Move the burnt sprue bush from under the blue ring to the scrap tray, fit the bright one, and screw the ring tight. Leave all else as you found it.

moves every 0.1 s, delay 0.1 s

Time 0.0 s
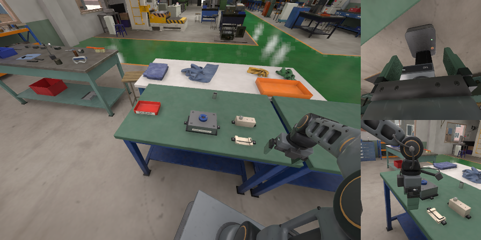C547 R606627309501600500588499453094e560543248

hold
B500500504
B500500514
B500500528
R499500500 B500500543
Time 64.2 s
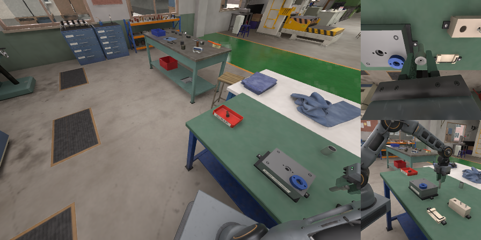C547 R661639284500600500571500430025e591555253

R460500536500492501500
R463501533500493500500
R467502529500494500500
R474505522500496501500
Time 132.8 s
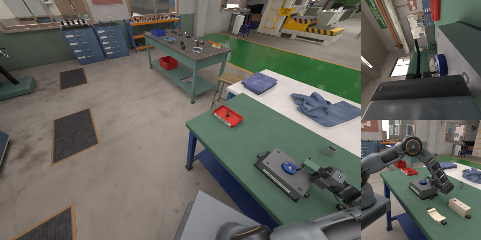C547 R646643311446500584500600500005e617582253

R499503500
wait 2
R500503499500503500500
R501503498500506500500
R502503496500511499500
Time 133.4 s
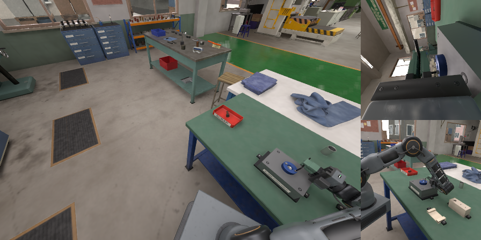C547 R646643311447499585499600500005e617582253

R503502495499515499500
R504501494499518500500
R504501493500518500500
R503501493500518500500
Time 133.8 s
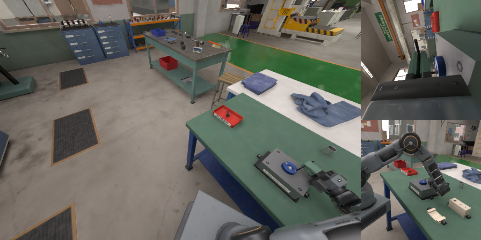C547 R648643309466500594500600500005e615577250

R503501492499519500500
R503501492499520500500
R502501491499520500500
R502501491499520501500
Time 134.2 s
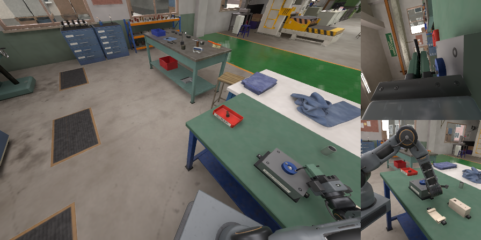C547 R649643307489500599500600500005e611572248

R501501491499520501500
R501501491499520500500
R500501491499519501500
R500502490499520501500
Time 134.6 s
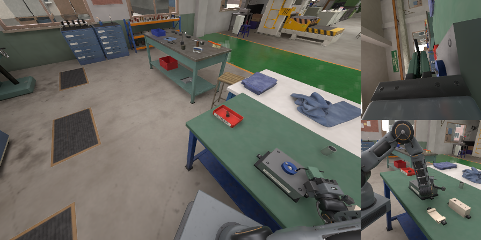C547 R649643303520500598501600500005e607567247

R499501490500521501500
R499501491500520501500
R498501491499518501500
R498502493499515500500
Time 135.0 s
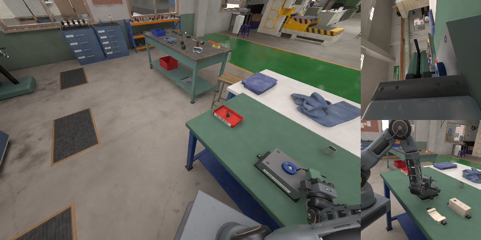C547 R649643300546499589500600500005e603563249

R499502494500510500500
R499502495500506501500
hold
hold
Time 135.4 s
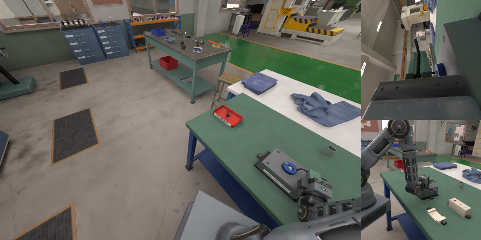C547 R649643298557499582501600500005e601562251

R500501498499500501500
R501500499499497501500
R501497500500494500500
R501492501500493500500
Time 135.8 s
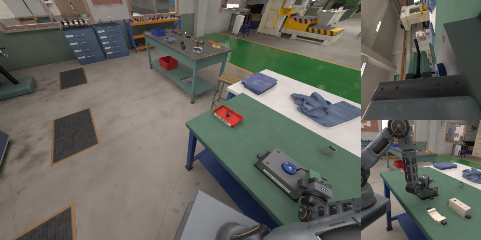C547 R649643299556500583500600500005e601562251

R501486500500494500500
R501482499499496499500
R501484495494498496500
R501487490488499493500
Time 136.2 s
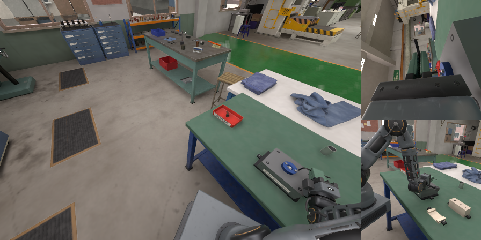C547 R649638299549501587500600499005e598559248

R502493483481498489500
R503500477475496486500
R504503473471494484500
R503504472470493483500
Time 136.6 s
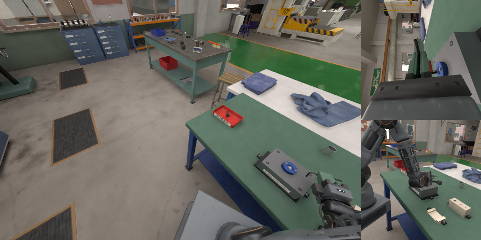C547 R650636292547516587516595474005e589552242

R503504473470491483500
R503503473471489484500
R503503472472487485500
R502504472472485486500
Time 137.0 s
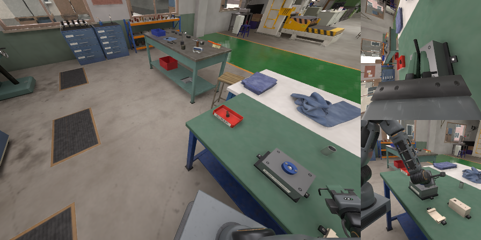C547 R651637280544541580543568441005e581548238

R502504472472484487500
R502503472472482487500
R502503471473480488500
R503504471474479490500
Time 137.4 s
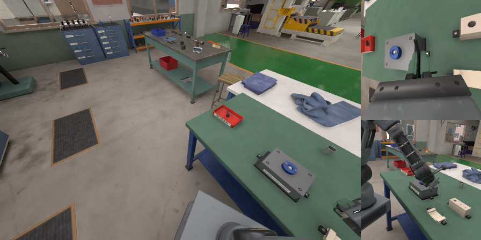C547 R652639268537563568569530434005e576546235

R502506472475478491500
R501509474475476492500
R500514477476475494500
R501519478477474496500
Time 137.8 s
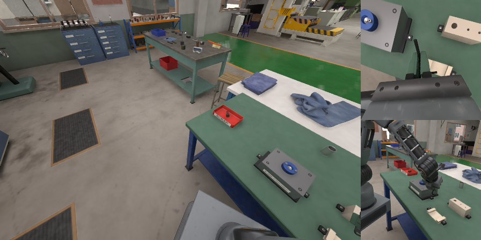C547 R653641256528581551590497456005e576546234

R501521479478473497500
R500522479479472498500
R500522479480471500500
R500522479480471501500
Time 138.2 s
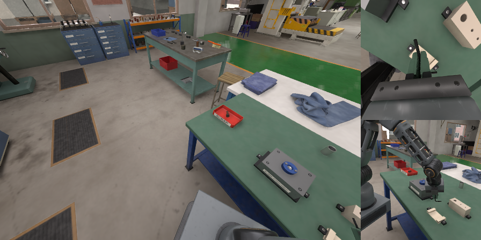C547 R653650247516594531599484498005e582548234

R500522480481471503500
R500521481484472504500
R500523484487477504500
R499524489491484503500
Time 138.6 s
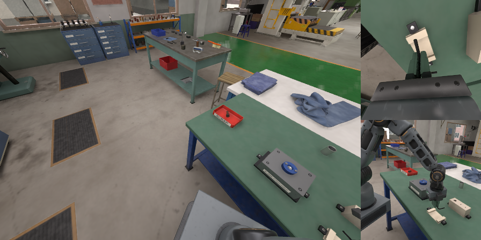C547 R654659238504600509590493543005e590553235

R499523494495492502500
R500521498498497501500
R500518500
R500513500
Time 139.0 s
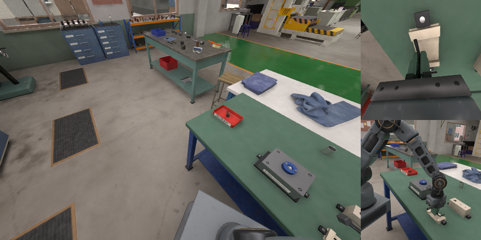C547 R654669235500600500582500557005e597557235

R499508500
R499505500
hold
hold
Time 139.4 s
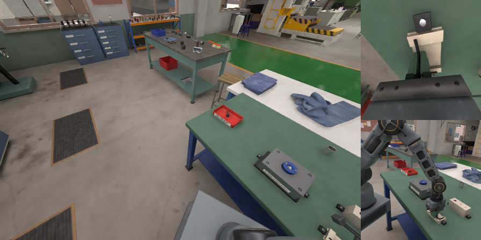C547 R653673235500600500582500557005e600559235

hold
R500500500500500500513
hold
hold
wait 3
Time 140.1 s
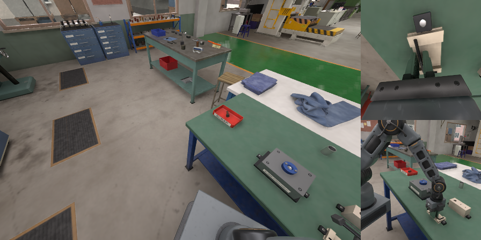C547 R653673235500600500582500557017e600559235

hold
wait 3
R500493500500500500540
R500485500500500500540
R501472500500500499540
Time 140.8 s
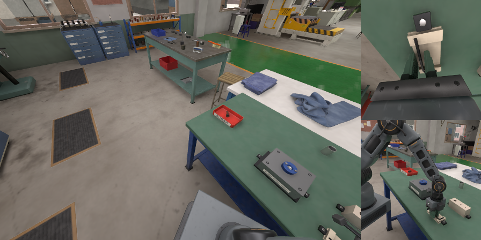C547 R653671235500600500582500557018e599559235

R501463500500500500540
R500456500500499500540
R500455500
R501455500
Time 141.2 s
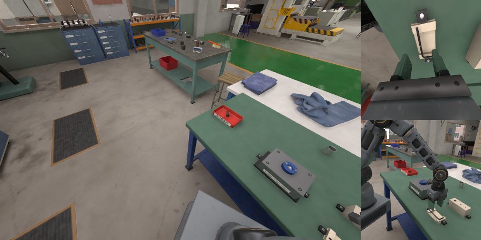C547 R653658235500600500582500557048e590553235

R501459500
R501469500
R500480500
R500490500
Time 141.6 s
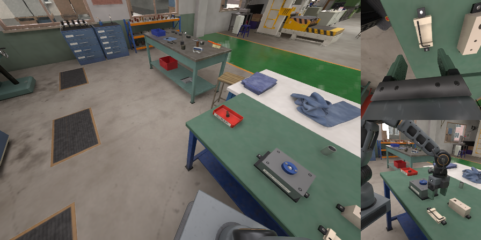C547 R654641235500600500582500557070e581548235

hold
hold
hold
hold
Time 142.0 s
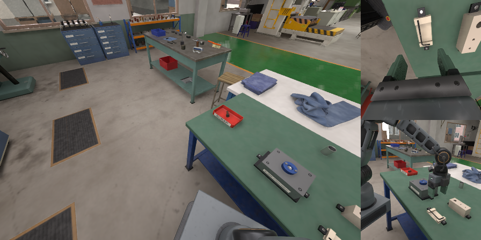C547 R653638234500600500582500557070e580548235

hold
hold
hold
hold
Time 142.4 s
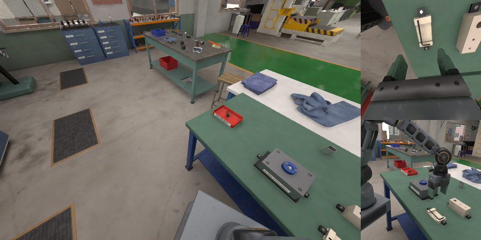C547 R653638234500600500582500557070e580548235

hold
hold
hold
hold
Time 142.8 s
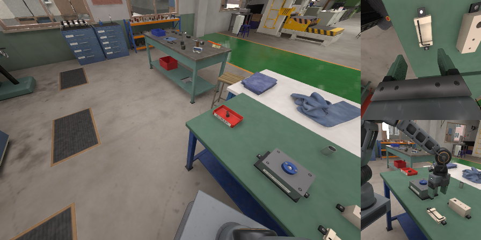C547 R653638234500600500582500557070e580548235

done
